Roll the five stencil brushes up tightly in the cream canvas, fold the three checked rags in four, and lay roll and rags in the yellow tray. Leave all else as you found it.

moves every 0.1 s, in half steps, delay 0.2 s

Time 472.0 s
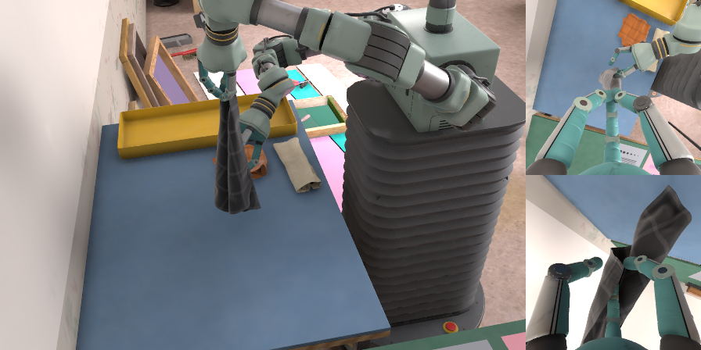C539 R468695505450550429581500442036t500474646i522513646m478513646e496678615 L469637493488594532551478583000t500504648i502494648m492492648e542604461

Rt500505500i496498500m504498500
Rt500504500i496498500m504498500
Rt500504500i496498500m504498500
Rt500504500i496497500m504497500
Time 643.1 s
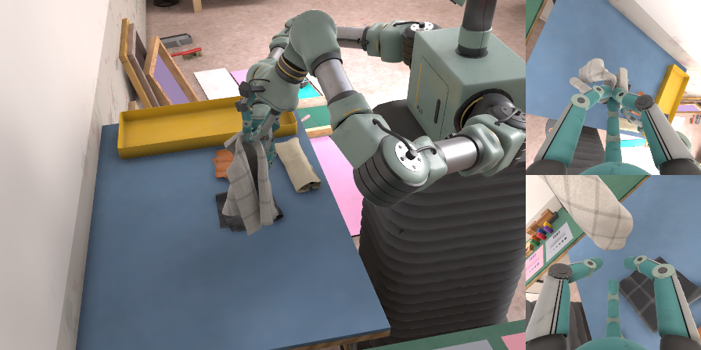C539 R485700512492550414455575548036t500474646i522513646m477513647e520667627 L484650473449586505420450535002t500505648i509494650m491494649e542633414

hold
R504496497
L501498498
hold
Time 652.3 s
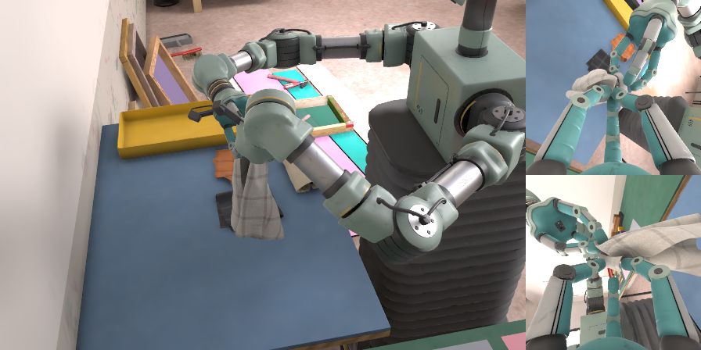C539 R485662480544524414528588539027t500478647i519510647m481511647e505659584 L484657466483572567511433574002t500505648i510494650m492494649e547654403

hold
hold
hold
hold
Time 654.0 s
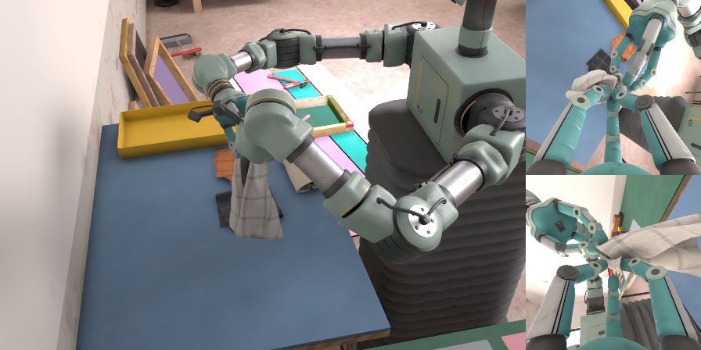C539 R485662480544524414528588539019t500483647i515508647m484509647e505659584 L484657467483572567511433574002t500505648i510494650m492494649e547654403

R503498499t500505500i495497500m505497500
Rt500505500i494497500m506497500
Rt500505499i494497499m506497499
Rt500506500i493496499m506496499
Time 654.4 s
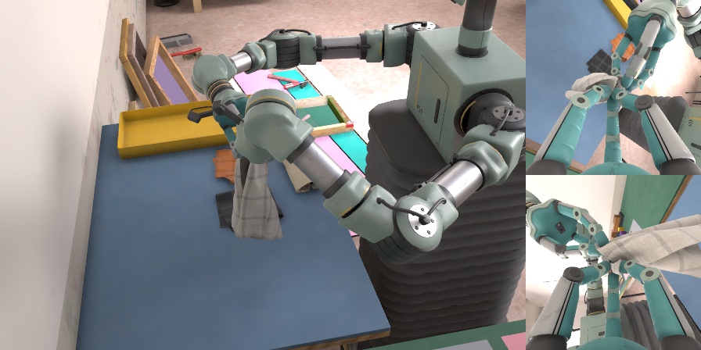C539 R485662479544524414528588539007t500489647i510505647m490506647e505659583 L484657467483572567511433574002t500505648i510494650m492494649e547654403

Rt500506499i496498498m507496498
Rt500503499m508496498
Rt500507497i490494495m508496496
Rt500512494i482489490m515492491
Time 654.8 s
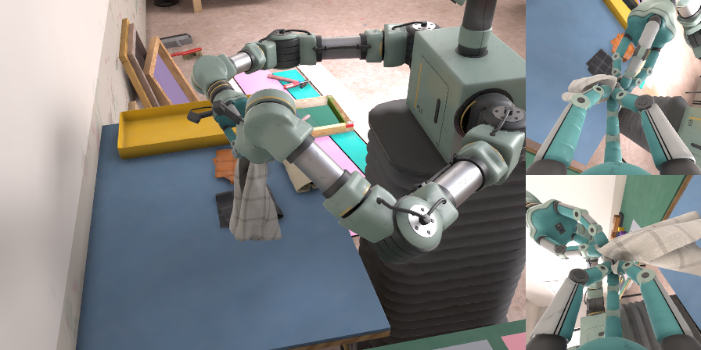C539 R485662479544524414528588539003t500491648i509505649m492504649e505659583 L484657467483572567511433574002t500505648i510494650m492494649e547654403

Rt500517490i475486484m521489485
Rt500518489i474485482m522489483
hold
Rm521489484
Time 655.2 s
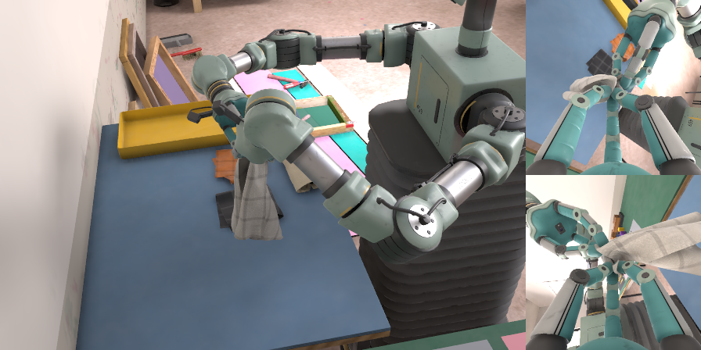C539 R485662479544524414528588539000t500493648i509505649m494502648e505659583 L484657467483572567511433574002t500505648i510494650m492494649e547654403

hold
hold
hold
hold
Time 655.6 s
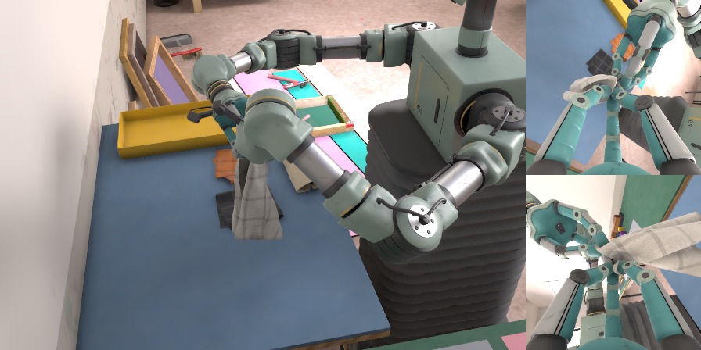C539 R485662479544524414528588539000t500493648i509505649m495502648e505659583 L484657467483572567511433574002t500505648i510494650m492494649e547654403

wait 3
Lt500482489m523515483
Lt500491493i482511487m515510488
Lt500507497i499501494m499501495
Lt500518499i510494497m488494498
Lt500520500i512492498m486493499
Li512493500m487493501
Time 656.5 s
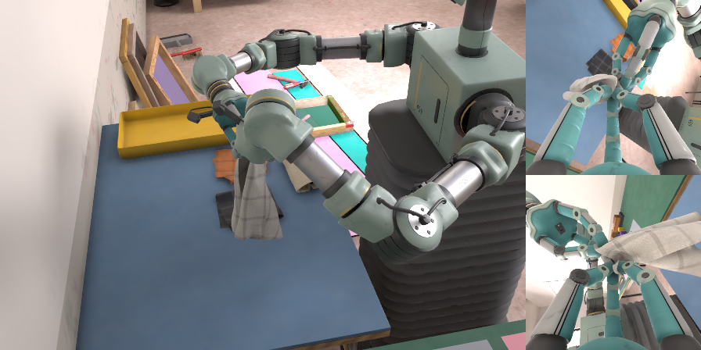C539 R485662479544524414528588539000t500493648i509505649m495502648e505659583 L484657467483572567511433574002t500506647i510495649m492494648e547654403

Lt500505501i506497501m494497501
hold
hold
hold
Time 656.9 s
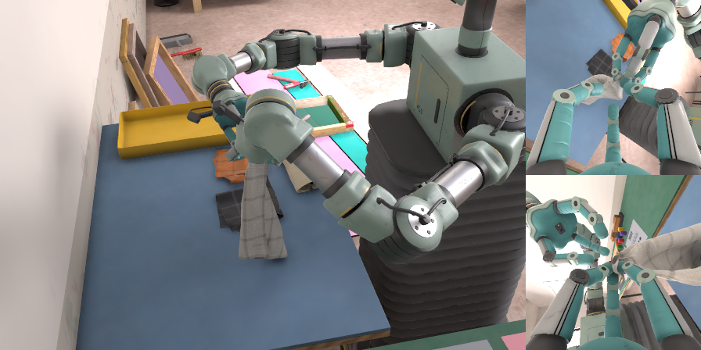C539 R485662479544524414528588539000t500493648i509505649m495502648e505659583 L484657467483572567511433574035t500526646i521488646m478487646e547654403

hold
hold
hold
hold
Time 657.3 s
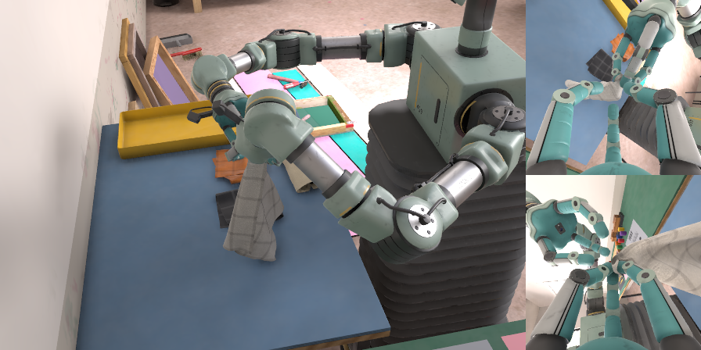C539 R485662479544524414528588539000t500493648i509505649m495502648e505659583 L484657467483572567511433574035t500525647i522487647m478487647e547654403

R504496505 L505488496
R503496506 L508478486
R503494506502500501500 L511466472
R503490506503502504500 L514464462
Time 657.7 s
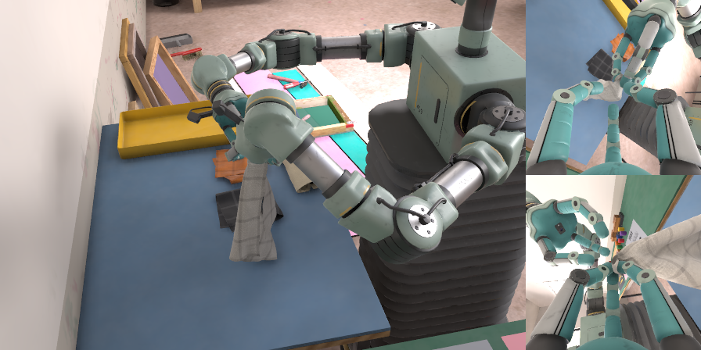C539 R485662479544524414528588539000t500493648i509505649m495502648e505659583 L484657466483572567511433574035t500525647i522487647m478487647e548654403

R506482506509506509500 L517476457504498502500
R508476507515510518500 L517496457504498505500
R509470505520512522500 L517516461505496507500
R510470503521512523500 L516526467505498507500
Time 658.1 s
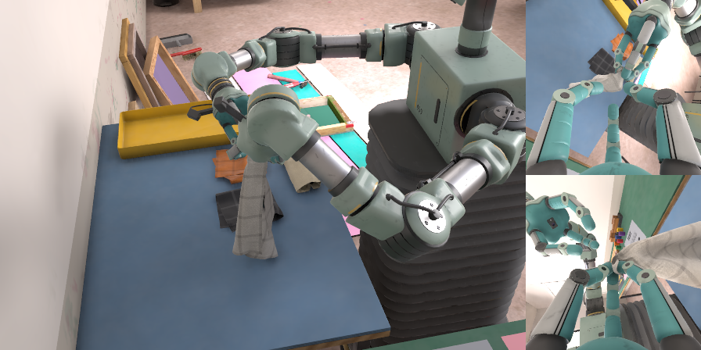C539 R485661480543527414527588540000t500493648i509505649m495502648e505657584 L486651460483571568511433573035t500525647i522487647m478487647e550650401

R511470501521512523500 L516530470506496506500
R509470500521514525500 L515532472506498506500
R508472502521514525500 L515532472505496507500
R510470503520514527500 L514532474505498507500
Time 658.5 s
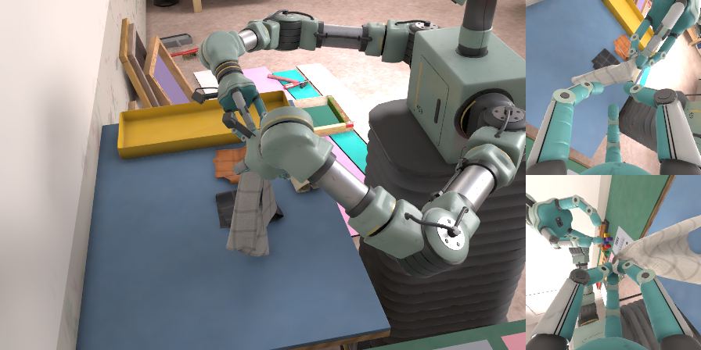C539 R485657480533541415519585549000t500493648i509505649m495502648e506646587 L488655454479569570513431572035t500525647i522487647m478487647e557656396

R511470501521514525500 L514532474505496507500
R511470501519514524500 L514534474508498507500
R510470499521514523500 L515542476507496508500
R510470499521514523500 L517550482507496508500
